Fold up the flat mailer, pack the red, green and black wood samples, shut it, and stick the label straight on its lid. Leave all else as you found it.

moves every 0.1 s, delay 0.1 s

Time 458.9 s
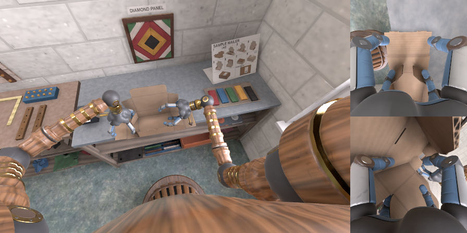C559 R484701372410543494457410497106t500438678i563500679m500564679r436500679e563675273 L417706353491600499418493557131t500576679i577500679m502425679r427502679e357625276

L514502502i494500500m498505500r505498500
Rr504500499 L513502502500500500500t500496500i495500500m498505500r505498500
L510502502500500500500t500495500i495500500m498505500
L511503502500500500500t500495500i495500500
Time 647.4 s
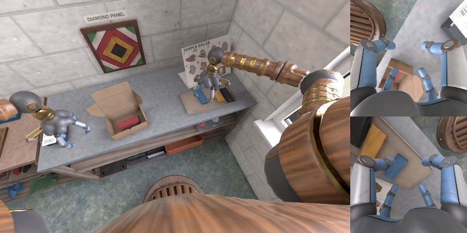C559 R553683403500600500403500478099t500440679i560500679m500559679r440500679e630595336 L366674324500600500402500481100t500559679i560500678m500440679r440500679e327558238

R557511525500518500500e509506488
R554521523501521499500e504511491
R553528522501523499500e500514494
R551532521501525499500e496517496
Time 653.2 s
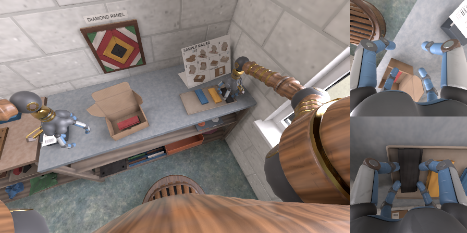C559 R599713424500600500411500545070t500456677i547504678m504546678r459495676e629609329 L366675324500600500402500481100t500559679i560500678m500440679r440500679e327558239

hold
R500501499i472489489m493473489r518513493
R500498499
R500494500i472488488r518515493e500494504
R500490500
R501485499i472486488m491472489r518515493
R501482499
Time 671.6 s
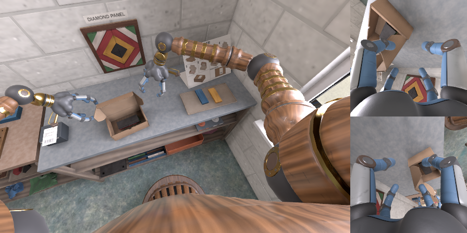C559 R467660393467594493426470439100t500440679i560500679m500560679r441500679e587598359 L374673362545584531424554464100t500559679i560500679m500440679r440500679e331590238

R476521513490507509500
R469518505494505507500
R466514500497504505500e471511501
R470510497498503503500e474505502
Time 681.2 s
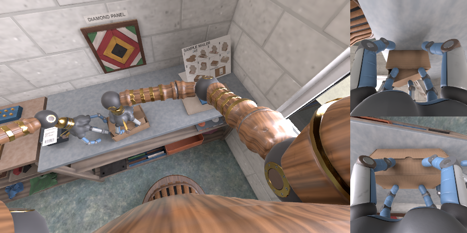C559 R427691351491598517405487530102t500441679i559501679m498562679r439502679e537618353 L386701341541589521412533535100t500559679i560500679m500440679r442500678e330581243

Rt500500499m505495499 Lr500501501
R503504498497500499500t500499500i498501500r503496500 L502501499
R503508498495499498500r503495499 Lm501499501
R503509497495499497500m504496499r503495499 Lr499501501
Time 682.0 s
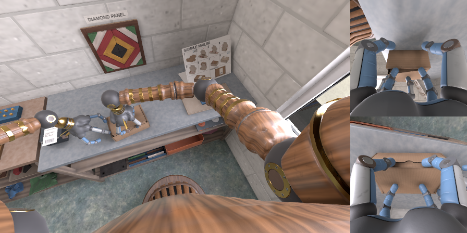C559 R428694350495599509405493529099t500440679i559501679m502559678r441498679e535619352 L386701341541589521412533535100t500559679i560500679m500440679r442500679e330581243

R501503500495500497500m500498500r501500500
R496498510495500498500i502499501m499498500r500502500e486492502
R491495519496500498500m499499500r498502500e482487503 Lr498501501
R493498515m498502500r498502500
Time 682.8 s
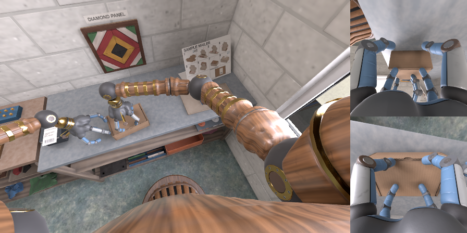C559 R425695355500600500405500530098t500440679i562496679m501558678r441500679e529616352 L386701341541589521412532534101t500559679i560500679m501439680r438501679e330581243

Ri495507499m498502501 L499490498
R501495499 L496483497r501499500e498488497
R501487498i495505499 L493479495e498487495
R501478498i498500500 L491477494e498488492
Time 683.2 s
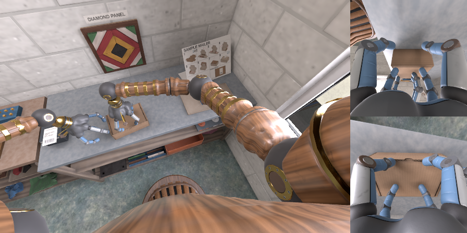C559 R425695355500600500405500530100t500440679i560502679m499561679r440500679e529616352 L385697340541589521412532534100t500559679i560500679m500440679r439501679e329577242

R502474499i501497501m501499500 L492479494e498490490
R502476499 L493484495e499495493
R501481499 L495490496e499497494
R501489500 L498495497
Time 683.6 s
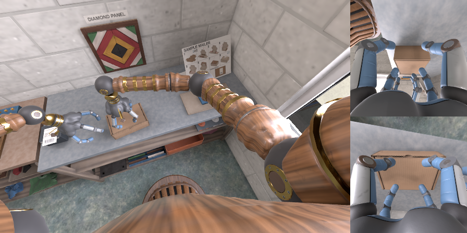C559 R425685355500600500405500530100t500440679i559501679m500560679r440500679e530612354 L380688338540589521412532534100t500559679i560500679m500440679r440500679e328571237

L500498499
hold
hold
hold
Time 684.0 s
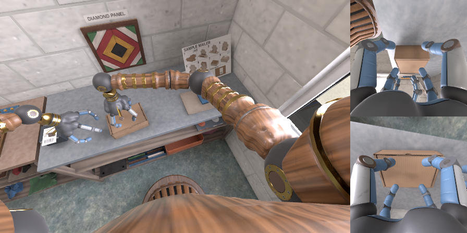C559 R425681355500600500405500530100t500440679i559500679m500560679r440500679e530610355 L380687338541589521412532534100t500559679i560500679m500440679r440500679e328570236

hold
R502499499
R504500500 B500500501
R506500502 B499502503
R508499504500501500500 B498503504
R510499505 B498504505
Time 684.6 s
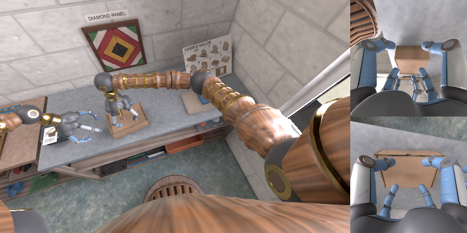C559 R426682356500600500405500531100t500440679i559500679m500560679r440500679e531611355 L380687337541589520412532534100t500559679i560500679m500440679r440500679e328570236

R512499506500502500500 B498505507
R515499508 B497507509
R517499509500502500500e513499502 B497508510
R519499510500502500500e514498503 B496508511
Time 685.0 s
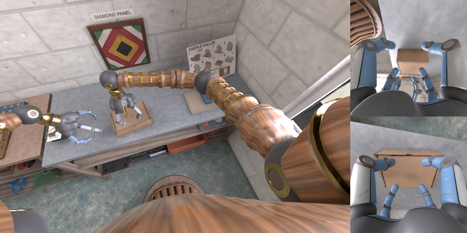C559 R432682359500600500406500533100t500440679i559500679m500560679r440500679e536612356 L379687337541589521412532534100t500559679i560500679m500440679r440500679e328570237

R521499512500503500500e516499503 B496509512
R523500512500503500500 B495510513
R525499512500503500500 B495510514
R526499513500503500500 B495511516
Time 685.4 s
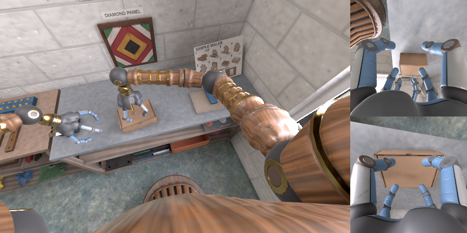C559 R441682365500600500407500537100t500440679i559500679m500560679r440500679e545612357 L380687337541589521412532534100t500559679i560500679m500440679r440500679e329570237

R528499514500503500500 B494512517
R530500514500503499500 B494513517
R531499514500504499500e524499501 B494513518
R532499515500504500500e525498501 B494514519
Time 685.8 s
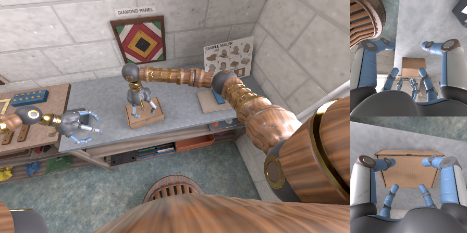C559 R453682371500600500409500541100t500440679i559500679m500560679r440500679e557614357 L379687337541589521412532534100t500559679i560500679m500440679r440500679e329570238

R533500515500504500500e526499499 B493514519
R535499514500504500500 B493514519
R536499514500504500500 B493515520
R536499514500504499500 B493515521
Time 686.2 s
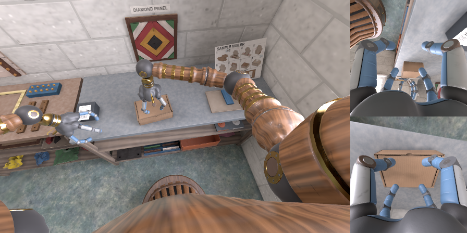C559 R467682378500600500412500547100t500440679i559500679m500560679r440500679e570614356 L379687337541589521412532534100t500559679i560500679m500440679r440500679e329571238

R536500513500504499500e526499496 B492515521
R537500513500504500500e527499495 B492515521
R538499512500504500500e527499494 B493515520
R537499511500504500500e525499493 B493515520
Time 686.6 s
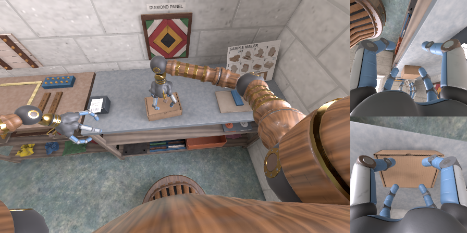C559 R481682384500600500414500552100t500440679i559500679m500560679r440500679e582614354 L379687337541589521412532534100t500559679i560500679m500440679r440500679e328571236

R537499512500504500500e524500492 B493515520
R536499510500504499500e523500492 B493515520
R536499509500504499500e522499492 B493514520
R535500509500504500500e522498491 B493514519
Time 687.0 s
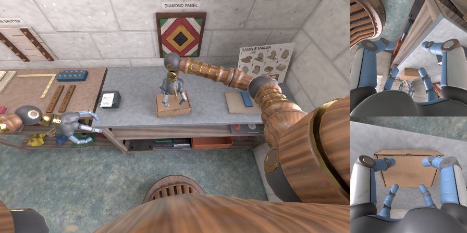C559 R499682390500600500418500557100t500440679i559500679m500560679r440500679e596614349 L379687337541589521412532534100t500559679i560500679m500440679r440500679e328571238

R534500508500504500500 B494513518
R533499507500504500500 B494513518
R531499506500503500500 B494512517
R530500505500503500500 B494512516
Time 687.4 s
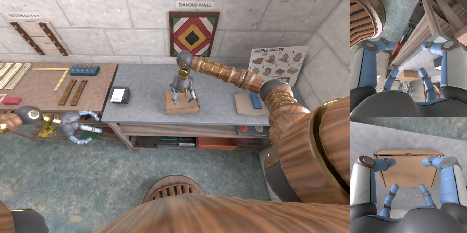C559 R513682394500600500422500562100t500440679i559500679m500560679r440500679e606614344 L379688337541589521412532534100t500559679i560500679m500440679r440500679e328571238

R528500505500503499500 B495511515
R526499504500503499500e513496495 B495510514
R524499504500503500500e513495495 B495509512
R523500503 B496509511
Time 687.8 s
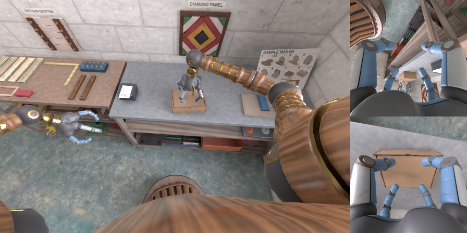C559 R525682396500600500425500566100t500440679i559500679m500560679r440500679e613614340 L379687338541589521412532534100t500559679i560500679m500440679r440500679e328571237

R521499502500502500500 B497508510
R517499502500502500500 B497506509
R515500502500502500500 B497505508
R513500501 B498505507
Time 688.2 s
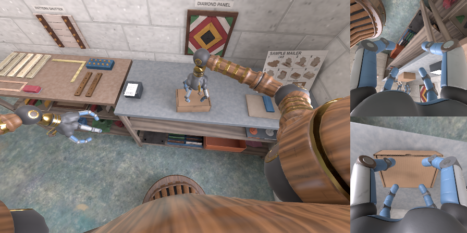C559 R533682397500600500427500568100t500440679i559500679m500560679r440500679e618613337 L379687338541589521412532534100t500559679i560500679m500440679r440500679e328571237

R510499501500501500500 B499504505
R507499501 B499503503
R505500500 B499501502
hold
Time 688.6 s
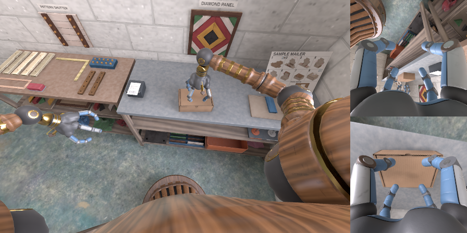C559 R536682398500600500427500569100t500440679i559500679m500560679r440500679e620613335 L379687338541589521412532534100t500559679i560500679m500440679r440500679e328571236

hold
hold
hold
hold
R505498502t500504500i496500500m500496500r504500500 L504498505502501502500t500496500i495500500m500504501r505500500
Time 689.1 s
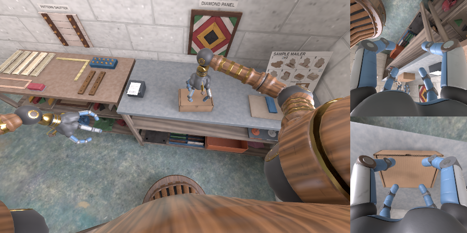C559 R536682398500600500427500569100t500440679i559500679m500560679r440500679e620613335 L379687337541589521412532534100t500559679i560500679m500440679r440500679e327571236

R510498505500501500500t500510500i490500500m500490500r509500500 L509497511504503505500t500490500i490500500m500509501r510500500
R517497509500502500500t500512500i487500500m500488500r512500500 L515497519506505508500t500488500i487500500m500512500r513500500
R522496513500503500500t500512500i487500500m500488500r512500500 L519496525509507511500t500487500i487500500m500513500r513500500
R526495516500503500500t500513500i487500500m500487500r512500500e502497500 L522495530512508512500t500487500i487500500m500513500r513500500e505487536
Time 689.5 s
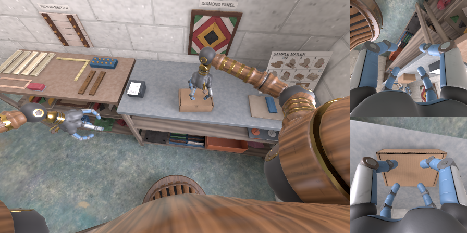C559 R540681400500600500428500570082t500450679i551500679m500552679r448500679e621613334 L382687343535590524412524540083t500550679i551500679m500448679r448500679e328568242

R528495517500503500500t500512500i488500500m500487500r512500500e507492499 L523495531513509511500t500487500i487500500m500513500r513500500
R529495517500504501500t500506500i494500500m500494500r510500500e507490500 L523495531514510511500t500487499i486500499m500514499r513500499
R528494517501504500500t500504500i495500500m500494500r505500500 L522495531515510510500t500487499i486500499m500514499r514500499
R528494517501503500500t500502499i496500499m500496499r502500499 L522495532516510509500t500488500i487500500m500513500r513500500
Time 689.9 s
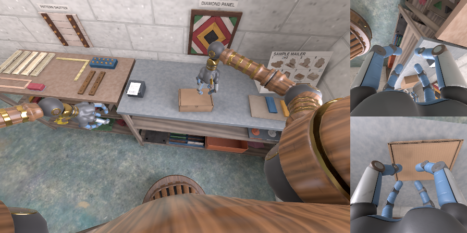C559 R551680408500600499432500574054t500464679i537500679m500538679r462500679e624609333 L391685357524590537416500555050t500533679i535500679m500464679r464500679e330565255

R526494517500503500500t500507497i491500496m500491496r506500497 L522496532517511508500t500498499i495500498m500505498r504500498
R523495515500503500500t500501500i500499500m500499500r501500500 L521496532518512507500t500489494i482500491m500518491r518500491
R519496512500503500500t500498501 L520496531519512507500t500498500i497500500m500504500r504500500
R516496510i504500502e501493503 L520496531519512505500t500492497i489500495m500511495r512500495
